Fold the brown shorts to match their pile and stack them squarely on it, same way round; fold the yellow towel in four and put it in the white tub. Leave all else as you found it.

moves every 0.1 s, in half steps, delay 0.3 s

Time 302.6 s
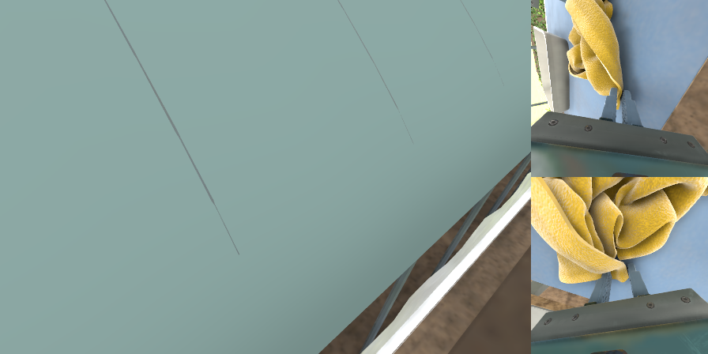C541 R349768413500600500598500479027e283699446 L352765470545571446455571554005e392713533

R500506500500498500497
hold
R500506500500500500497
L502500498500500500507
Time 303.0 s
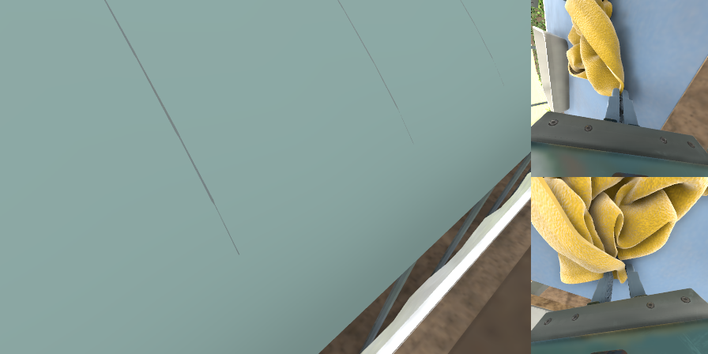C541 R349768413500600500598500480022e283699446 L352764470545571446455571554003e392713533

R502506500500500500497
hold
R500506500500500498497 L500500500
hold
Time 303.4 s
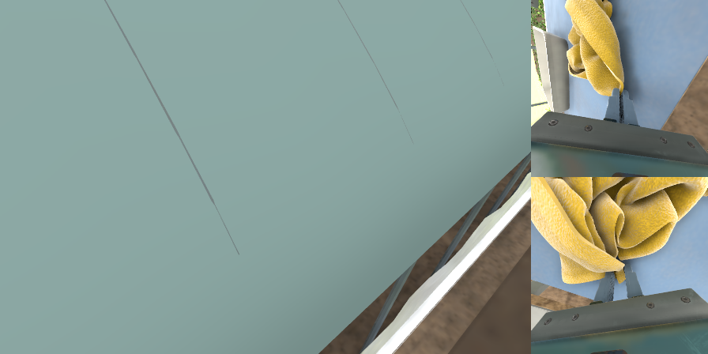C541 R349768413499600500598501480017e284699446 L352764470545571446455571554003e392713533

R500506500500500500497
hold
R500506500500500500497
hold
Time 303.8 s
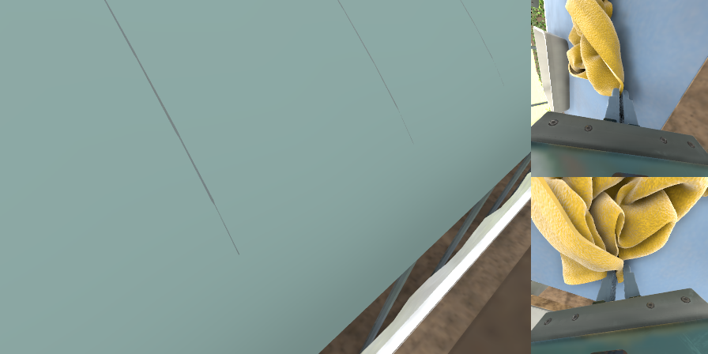C541 R349768413500600500598500480012e283699446 L352764470545571446455571554003e392713533

hold
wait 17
R500506500500500500495 L500502500500500500490
R500506500500500500495
hold
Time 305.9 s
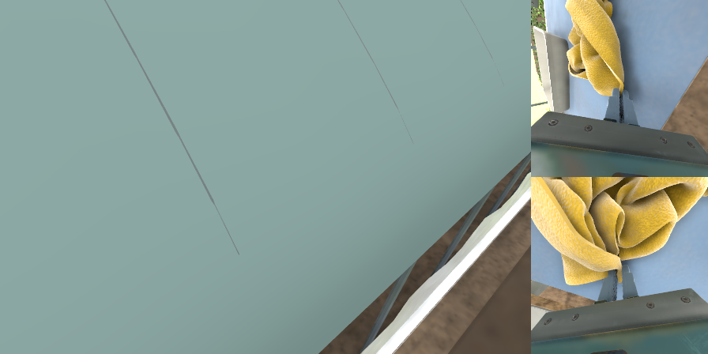C541 R349768413500600500598500480010e283699446 L352764470545571446455571554003e392713533

hold
R500506500
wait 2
R500494502500500498500 L500488500
R500478502500500496500 L500474500
R498458502499500494500 L502460502
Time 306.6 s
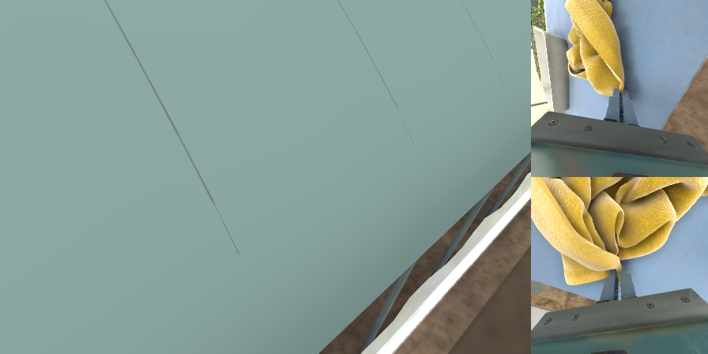C541 R349768413500600500598500480007e283699446 L352765470545571445455571554003e392714533

R498442504497502492500e468464488 L503450506
R497436504497502490500 L505444505
R495436507499502490490 L507444505
R497440506499504488500 L509446505
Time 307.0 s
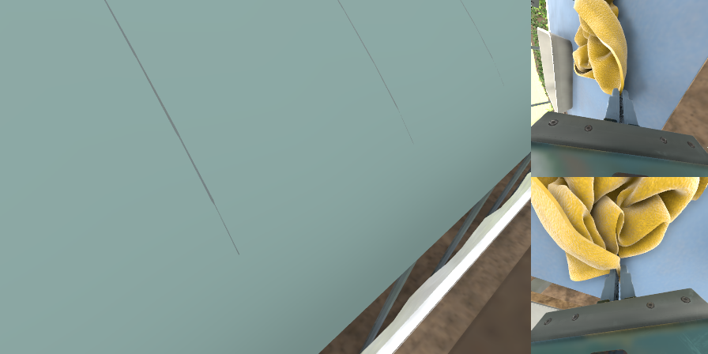C541 R349761413503600499598497479005e279694444 L352758470545571445455571554003e394710533

R499442506496506484500 L511446505
R497444508494510481500 L515448506498500498500
R497440508493512477500e441472493 L521448510
R495440511493512477500 L525444509496500498500e522464517
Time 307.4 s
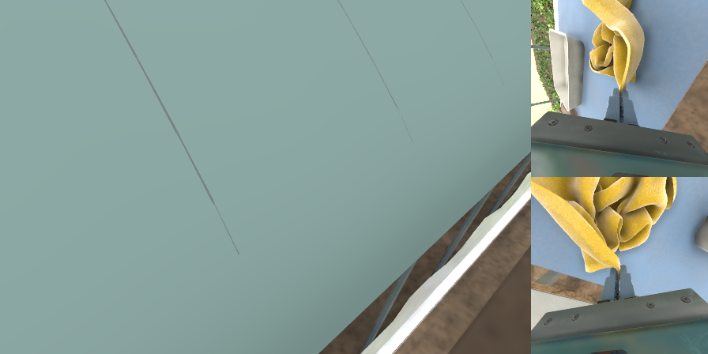C541 R349748415511599497597488477004e270689441 L353746471545571445455571554003e396704534

R495440513493510479500 L527444511496500498500
R495438513494510481500 L529444509498498496500
R493442513494510481500 L529446509
R493442513494510481500 L527444509498500496500e521454524
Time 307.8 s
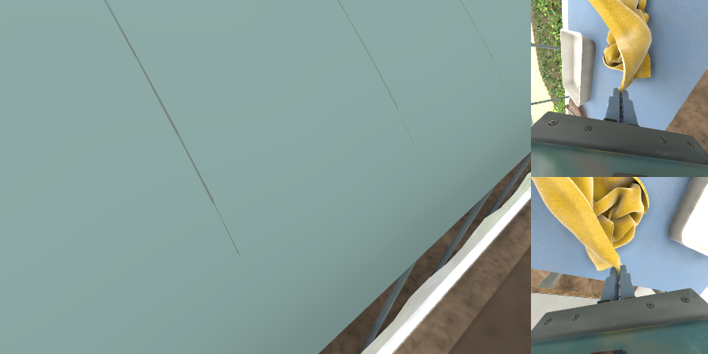C541 R348735417527596490591472470004e259683440 L358734473546569444456573553003e400697538

R495444513492512481500 L525446509496500497500e519444526
R496446515490514481500 L525446507493500495500e517452526
R496450517490514481500 L527448505493500495500e513466525
R498444516489514479500 L529444505493500495500
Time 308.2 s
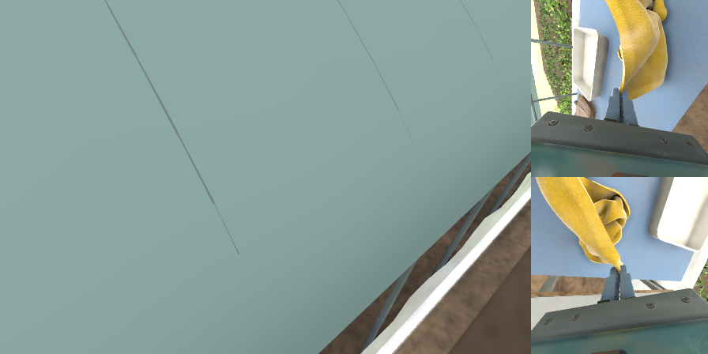C541 R346722420539590483584457465004e250679440 L364722475548566443458575551003e404688542

R496444519490514481500 L531444504493500495500
R496444521490514481500 L531444504493500495500
R499446522488514481500 L531442506493500495500
R499444524488514481500 L531442506493500495500
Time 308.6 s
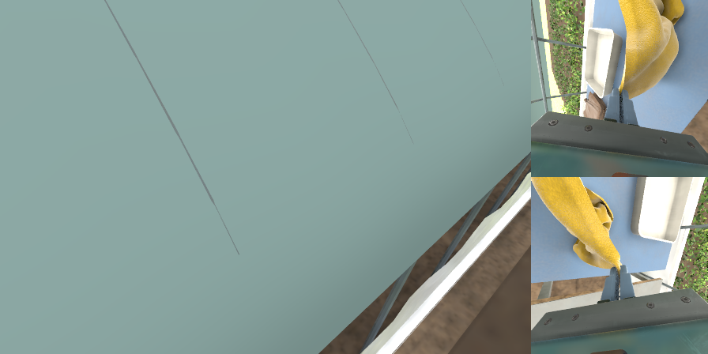C541 R346711423549582471572443461004e244677441 L370711476550562440460578548003e407681548

R499442524490514481500 L531442506493500495500
R498442520490514481500 L529442505493500495500
R500444520488514483500e497476506 L527442505493500495500
R502442520488512485500e503472508 L527442505493498495500
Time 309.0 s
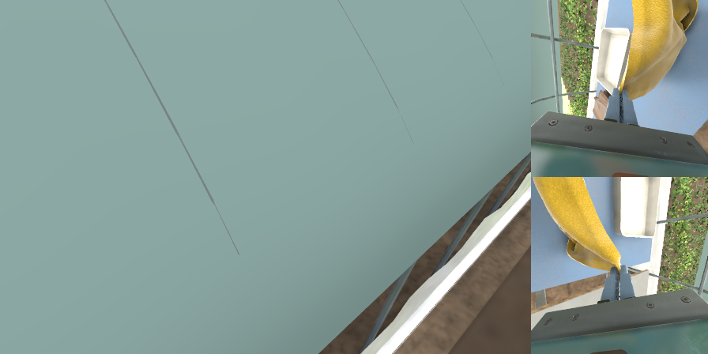C541 R345699428556572459559430460004e241674443 L376699477552557437463582544003e409677554

R502442520490510487500e507474507 L525442505493500495500
R503440522490508487500 L525440505493500495500
R505440522491508489500 L525440507493500495500
R505440524491508491500 L525440507493500495500
